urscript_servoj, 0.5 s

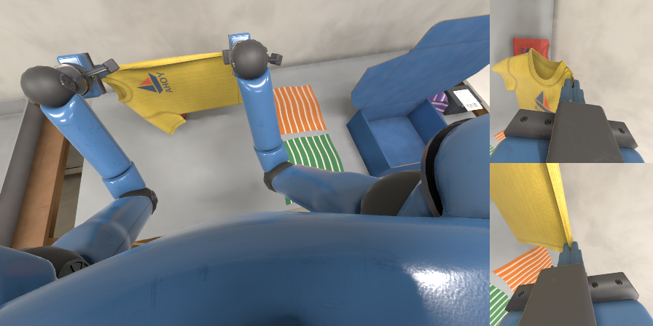R joints -19 26 125 -16 -95 -80, 626 -95 1182, 84 0 -55, 55 -2 84, 4. L joints 13 25 126 11 -95 84, 631 296 1182, 84 -1 -55, 55 -1 84, 4. Torso joints 692. Base. Camera 88 -12 1594, 39 -8 -92, -20 -98 0
servoj([-0.3262, 0.4478, 2.1812, -0.2747, -1.6563, -1.3930]) # right
rq_move(245) # right
servoj([0.2215, 0.4384, 2.2022, 0.1930, -1.6585, 1.4581]) # left
rq_move(245) # left
set_torso([0.692])
set_base([0.000, 0.000, 0.0000])

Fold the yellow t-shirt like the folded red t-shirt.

servoj([-0.3238, 0.4561, 2.1769, -0.2742, -1.6450, -1.4103]) # right
rq_move(244) # right
servoj([0.2174, 0.4407, 2.2106, 0.1813, -1.6549, 1.4714]) # left
set_base([0.000, 0.000, -0.0002])
